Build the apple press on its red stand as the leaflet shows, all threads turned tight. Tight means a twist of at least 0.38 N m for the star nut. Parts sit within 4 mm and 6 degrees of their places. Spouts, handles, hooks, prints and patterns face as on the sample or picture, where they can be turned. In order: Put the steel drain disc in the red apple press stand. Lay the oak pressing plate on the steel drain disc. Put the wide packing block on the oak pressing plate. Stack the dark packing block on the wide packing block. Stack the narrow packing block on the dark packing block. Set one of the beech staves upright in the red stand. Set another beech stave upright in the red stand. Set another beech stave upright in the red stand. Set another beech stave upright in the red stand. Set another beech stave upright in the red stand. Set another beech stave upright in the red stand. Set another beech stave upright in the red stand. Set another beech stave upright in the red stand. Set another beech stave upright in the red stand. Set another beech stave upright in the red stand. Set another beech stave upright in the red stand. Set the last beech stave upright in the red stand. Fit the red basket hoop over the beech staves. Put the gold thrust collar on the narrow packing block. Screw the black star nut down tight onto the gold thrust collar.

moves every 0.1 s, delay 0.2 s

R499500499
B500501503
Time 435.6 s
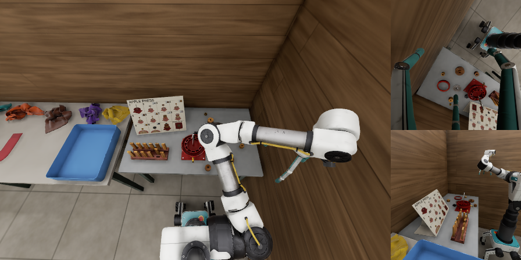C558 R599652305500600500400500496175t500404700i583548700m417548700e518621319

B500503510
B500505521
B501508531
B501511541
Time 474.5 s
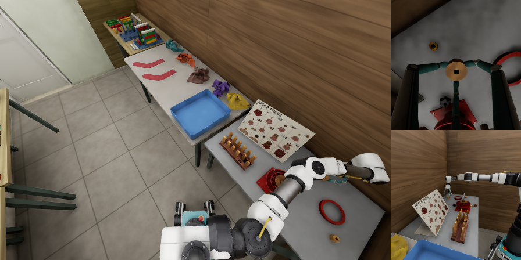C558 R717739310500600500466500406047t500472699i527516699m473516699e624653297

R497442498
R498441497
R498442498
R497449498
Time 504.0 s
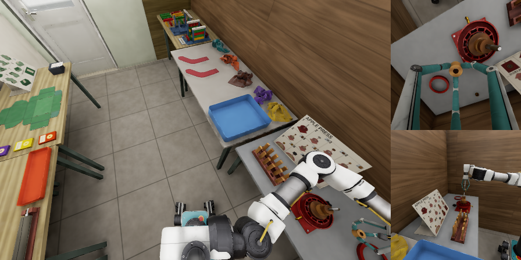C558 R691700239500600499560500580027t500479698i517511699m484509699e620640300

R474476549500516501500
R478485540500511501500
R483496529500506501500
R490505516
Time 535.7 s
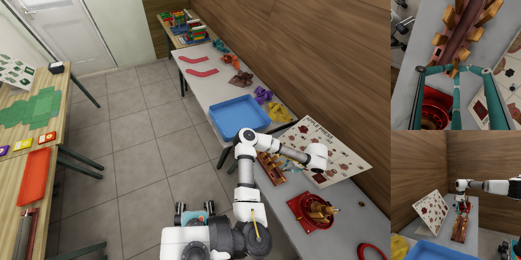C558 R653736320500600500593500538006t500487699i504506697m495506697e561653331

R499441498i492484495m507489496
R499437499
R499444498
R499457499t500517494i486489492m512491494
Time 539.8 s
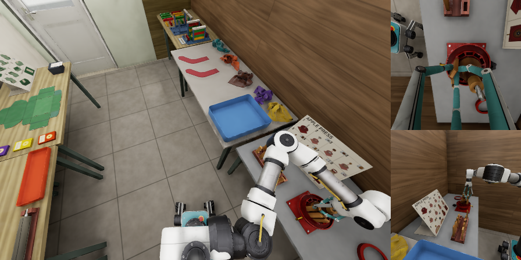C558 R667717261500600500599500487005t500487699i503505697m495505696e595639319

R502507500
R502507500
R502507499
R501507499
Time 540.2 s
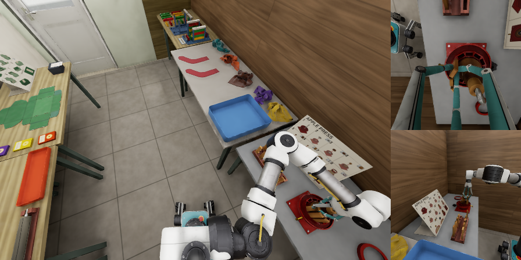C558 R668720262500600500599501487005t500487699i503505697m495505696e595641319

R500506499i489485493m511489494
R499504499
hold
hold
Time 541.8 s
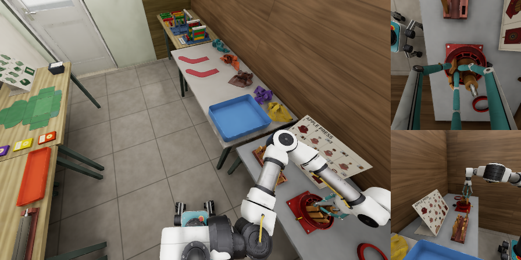C558 R668712265501600500600499490020t500479699i511509698m488509697e593638320

R482504560500486500500i502500501
R481511564500486500500
R480515564501486500500m499500500
R480517564501486500500
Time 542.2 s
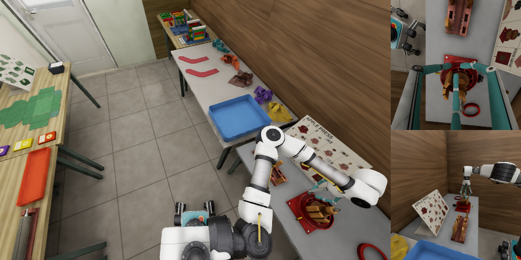C558 R662710285500600500600500507027t500480699i517510699m483510700e578638326

R480518563501486500500
R481518564500486500500e470509507
R481520563500486500500
R480522562501487500500
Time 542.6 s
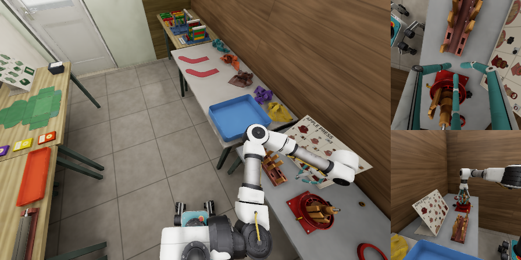C558 R657715304500600500598500521028t500480699i518510700m483510699e568641329

R481524558501489500500
R484526546501492500500
R489526532
R493528517
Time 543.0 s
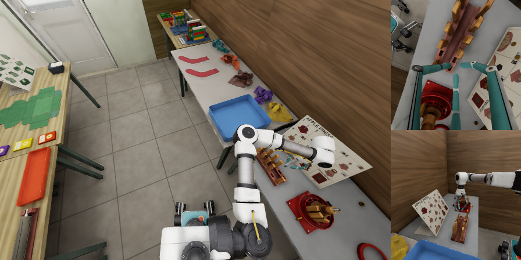C558 R650724326500600500593500536028t500480699i518510700m483510699e557647331

R497528506
R499524501
R499517499
R499510498
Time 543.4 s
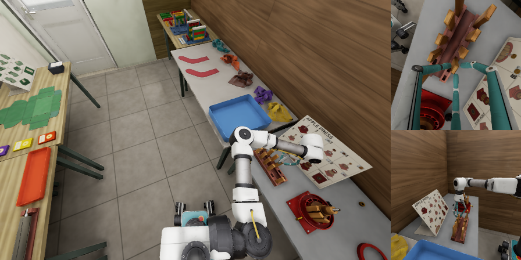C558 R649733331500600500593500538028t500480699i518510700m483510699e556652331

hold
hold
R499500499
hold
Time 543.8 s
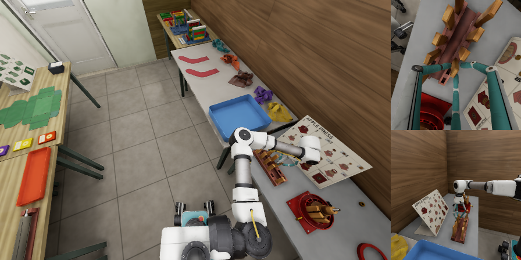C558 R649736331500600500593500538028t500480699i518510700m483510699e556653331

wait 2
Rt500502500i497498500m502499500
Rt500504500i495497500m504497500
hold
Rt500504500i495497500m504498500
Rt500504500i495497500m504498500
Rt500504500i495497500m504498500
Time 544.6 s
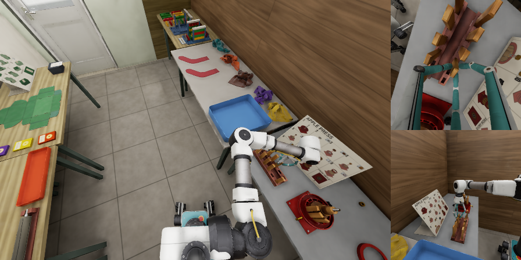C558 R649736331500600500593500538018t500484699i513507700m486507699e556653331

Rt500499500i500499500m504497500
Rm505497500
Rm505497500
Rm505497500
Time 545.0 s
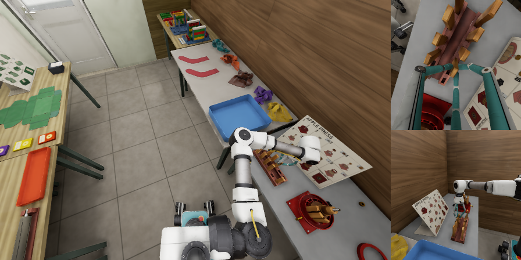C558 R649736331500600500593500538014t500483700i510506700m491506700e556653331

Rm505496500
Rt500503499i495498498m504496498
Rt500510497i487493495m511492494
Rt500516494i481489491m517489490
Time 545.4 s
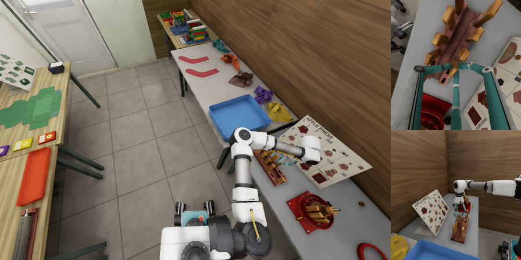C558 R649736331500600500593500538011t500483700i511506700m495504701e556653331

R499498499t500517494i482489492m518488490
R499489499t500517494
R499476499i483490492m517487491
R499459499t500516495
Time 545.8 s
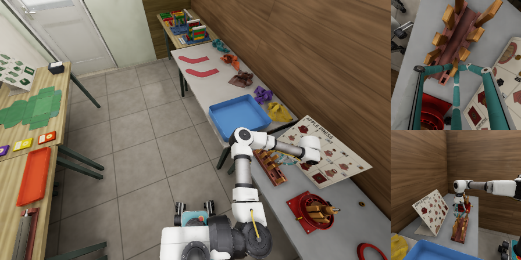C558 R649735331500600500593500538005t500485699i506504698m498504699e556653331

R499445499
R499438499
R499439498
R499450498
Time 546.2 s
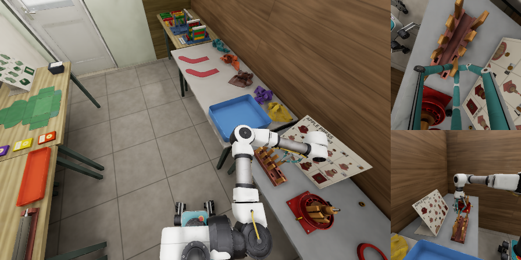C558 R649719331500600501593499538005t500485699i506504698m498504699e555644331

R499464498
R499480499
hold
hold
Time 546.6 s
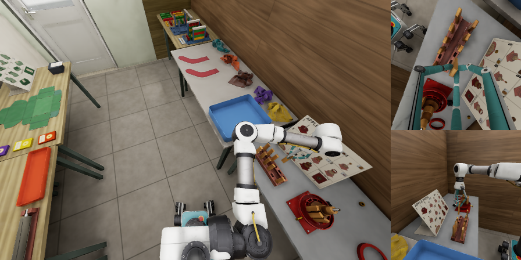C558 R649706331500600501593499538005t500485699i506504698m498504699e555638330

hold
hold
R502497487500496500500
R505493474500493500500
R510489456500488500500e518484495
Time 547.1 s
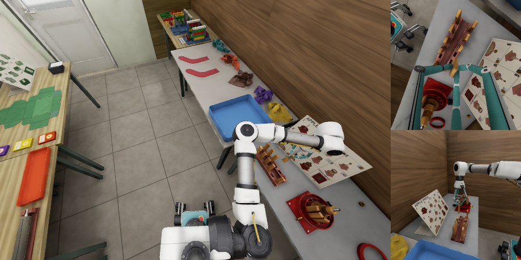C558 R649704330500600500592500539005t500485699i506504698m498504699e555637329

R513486444500484500500
R515484436500482500500
R515483432499481500500
R516483431499481500500
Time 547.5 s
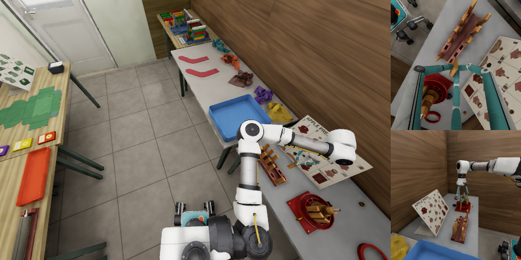C558 R653700316500600501586500551005t500485699i506504698m498504699e559632328

R516483432499480500500
R516483432499480500500e537474482
R516484432499480500500e538473479
R517485432500480500500
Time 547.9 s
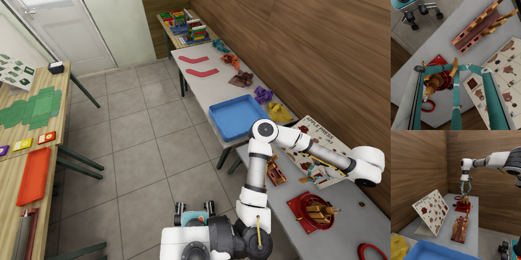C558 R659694291500600500571500571005t500485699i506504698m498504699e572622323

R518486432500480500500
R520488432500480500500
R522491433499479499500
R527497437499478499500
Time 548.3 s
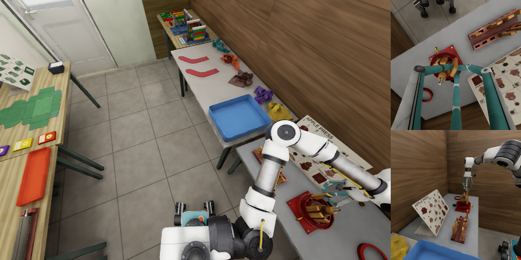C558 R665689272500600501555500583005t500485699i506504698m498504699e582615317

R531503443499478499500
R529514456499479500500e542494467
R523526468499481500500
R513542482500484500500
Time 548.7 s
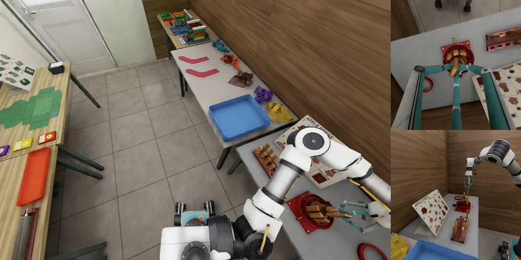C558 R674688252500600500533500595005t500485699i506504698m498504699e597609306

R505552491500488499500
R500553496500492499500
R497544499
R497531499
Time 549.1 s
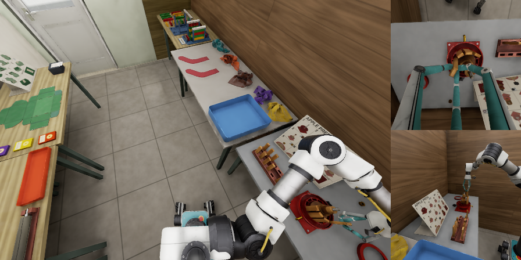C558 R679702246499600500515500599005t500485699i506504698m498504699e606610300

R498520499
R498511499
hold
Rm516486491
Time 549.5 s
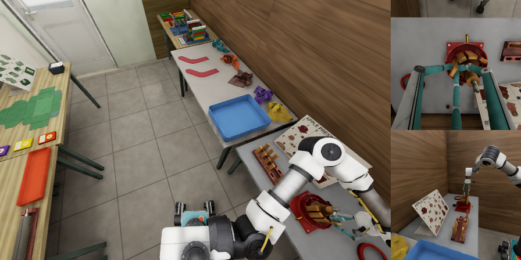C558 R679713246500600500513500599005t500485699i506504698m498504699e608613300

hold
hold
R499501499
R499503499
R499505498
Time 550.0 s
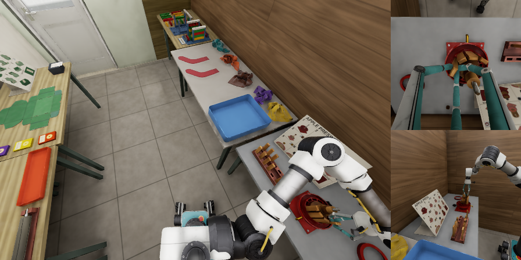C558 R679714246500600500513500599005t500485699i506504698m497504699e608613300

R499506498
R499507499
R499507499
R499508500
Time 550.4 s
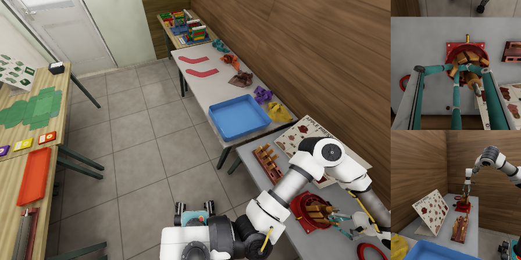C558 R679715246500600500513500599005t500485699i506504698m497504699e609614300

R499507500
R499507500
R499507500
R499508500
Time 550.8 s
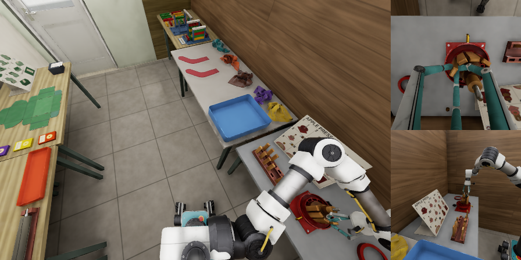C558 R679718246500600500513500599005t500485699i505504698m497504699e609615300

R499508501
R499508501
R499507500
R499506499
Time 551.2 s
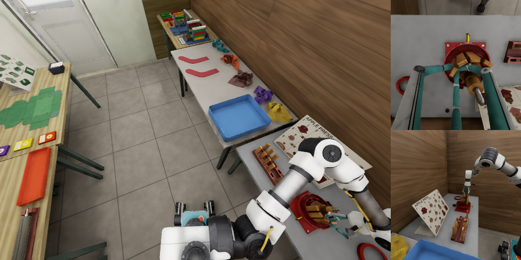C558 R679720247500600500513500599005t500485699i505504698m497504699e610615300

hold
hold
hold
hold
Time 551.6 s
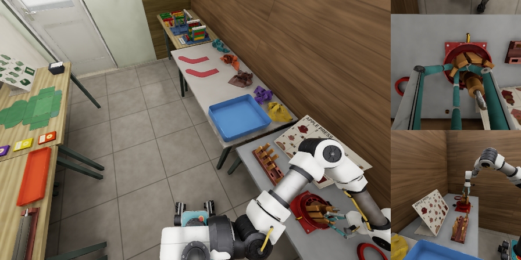C558 R679722247500600500513500599005t500485699i505504698m497504699e610616300

Rt500508498i491495497m508493496
R499499499t500501500i500500501m501500500
Rt500499500i501500500m499500500
R499497499t500499500i501500500m499500500
R499488499t500498499i502500499m498500499
R498478499500501500500t500498499i502501499m498501499
R493468500500506500500t500493500i509505500m490505500
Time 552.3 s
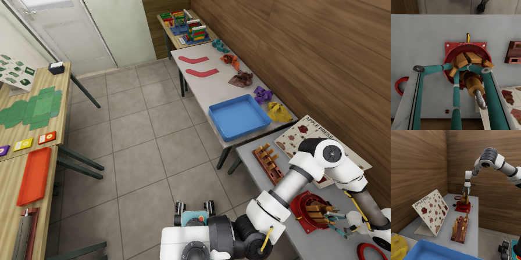C558 R679720247500600500513500599010t500482699i507505698m495505699e610616300

R487465502500512500500i509505501m488506501
R477470507500518500500t500497501m490504501e479492513
R468478513500521500500t500502500
R463488522500523500500t500504500
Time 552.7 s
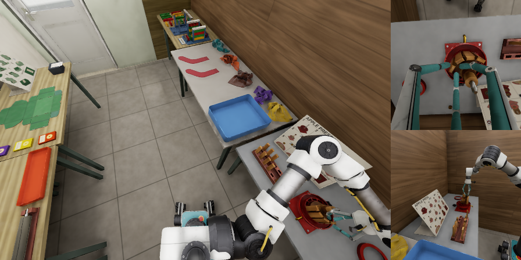C558 R675710248500600500524500597029t500476699i516510699m484510699e604613303

R463495528500524500500i501500501
R466502536500524500500
R468508542501524500500
R471513547501523501500
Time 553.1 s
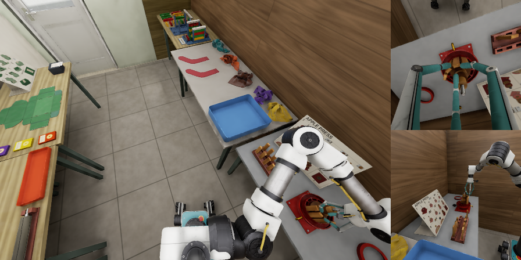C558 R664707256501600500549500587028t500479699i517510700m483510700e592613312

R473517549501523501500
R475520551500523501500
R476522553500524500500e462520520
R476523554501524500500
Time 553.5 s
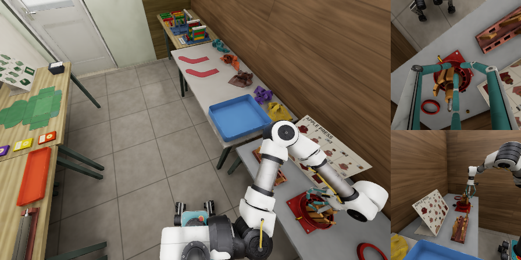C558 R655712273500600500571500571028t500479699i517510700m483510700e578619321

R476524553501524500500
R477526553501522500500
R478528551501519500500
R482528541501514500500
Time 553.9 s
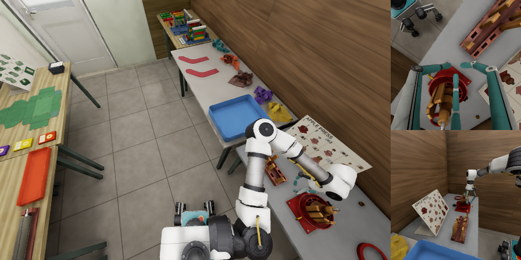C558 R648719289500600500586500552028t500479699i517510700m483510700e567624325

R486528528
R492528514
R497528506
R499523501
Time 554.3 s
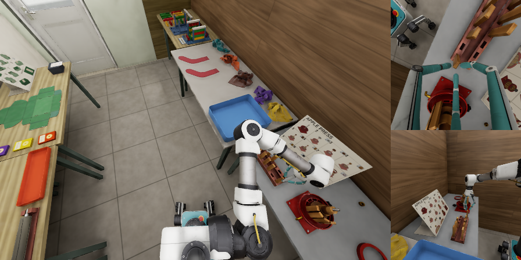C558 R643728302500600500592500538028t500480699i517510700m483510700e557632329

R499517499
R499509499
hold
hold
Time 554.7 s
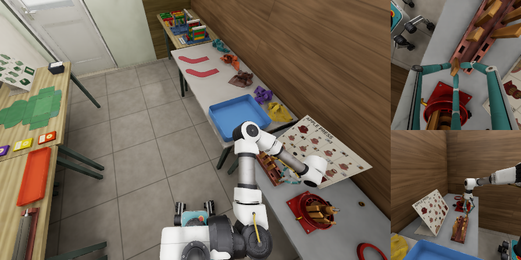C558 R642735303500600500593500538028t500480699i517510700m483510700e557637330

hold
Rt500502501i497498500m502498500
Rt500504501i495497500m504497500
Rt500504500
Rt500506500i495497500m505498500
Rt500506500i495497500m505498500
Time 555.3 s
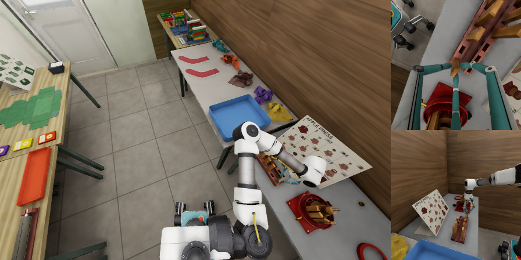C558 R642736303500600500592500538021t500482700i514508700m485508700e557637330

Ri495497500m505498500
Rt500504498i496497498m504497498
Rt500510496i489492495m510492495
Rt500516493i483488491m516488492
